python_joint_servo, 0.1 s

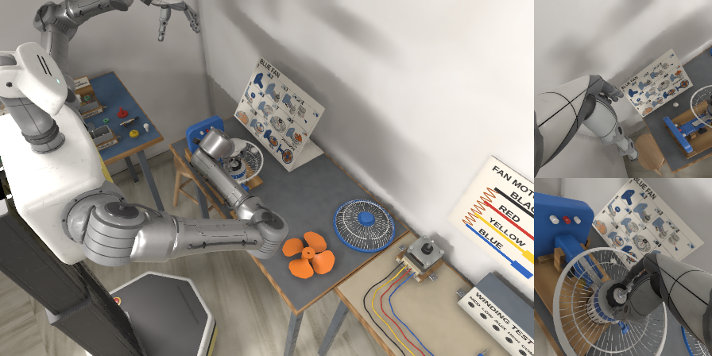R joints 55 22 -77 111 22 -81 74, 544 95 934, -1 0 -100, 91 41 -1, 29, tips 14 20 134, 17 83 135, 7 49 68, -11 47 60. L joints 45 87 -8 130 84 -93 52, 529 385 1314, 0 0 -100, -100 0 0, 104, tips 9 10 133, 25 -112 135, 7 -113 135, -11 -113 131. Torso joints 814. Base. Camera 121 -718 1959, 36 52 -77, 83 -56 1
right.servo_j([0.959, 0.385, -1.341, 1.939, 0.389, -1.415, 1.291])
right.gripper.move(0.029)
right.move_thumb(0.014, 0.020, 0.134)
right.move_index(0.017, 0.083, 0.135)
right.move_middle(0.007, 0.049, 0.068)
right.move_ring(-0.011, 0.047, 0.060)
left.servo_j([0.778, 1.526, -0.135, 2.266, 1.472, -1.616, 0.916])
left.gripper.move(0.104)
left.move_thumb(0.009, 0.010, 0.133)
left.move_index(0.025, -0.112, 0.135)
left.move_middle(0.007, -0.113, 0.135)
left.move_ring(-0.011, -0.113, 0.131)
torso.move(0.814)
base.move(0.000, 0.000, 0.000)

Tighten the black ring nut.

right.servo_j([0.930, 0.262, -1.315, 1.880, 0.304, -1.715, 1.582])
right.gripper.move(0.014)
right.move_thumb(0.014, 0.031, 0.133)
right.move_index(0.017, 0.069, 0.134)
right.move_middle(0.007, 0.048, 0.068)
left.servo_j([0.787, 1.524, -0.139, 2.265, 1.473, -1.620, 0.917])
torso.move(0.813)
